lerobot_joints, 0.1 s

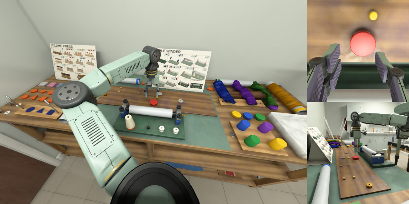R joints -52 103 83 95 76 96 142, 745 27 97, -1 -1 -100, -11 -99 1, 54. Torso joints 617. Base. Head 2 45. Camera 237 3 529, 71 2 -71, 3 -100 0
{"j1.pos": -52.2, "j2.pos": 102.8, "j3.pos": 83.0, "j4.pos": 95.4, "j5.pos": 75.9, "j6.pos": 95.7, "j7.pos": 141.6, "grip.pos": 45, "t1.pos": 617.3, "forward.pos": 0.0, "left.pos": 0.0, "turn_left.pos": 0.0, "pan.pos": 1.8, "tilt.pos": 45.0}

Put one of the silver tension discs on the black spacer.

{"j1.pos": -44.0, "j2.pos": 101.6, "j3.pos": 86.0, "j4.pos": 85.8, "j5.pos": 78.6, "j6.pos": 94.4, "j7.pos": 143.7, "grip.pos": 45, "t1.pos": 617.3, "forward.pos": 0.0, "left.pos": 0.1, "turn_left.pos": 0.0, "pan.pos": 1.8, "tilt.pos": 45.0}
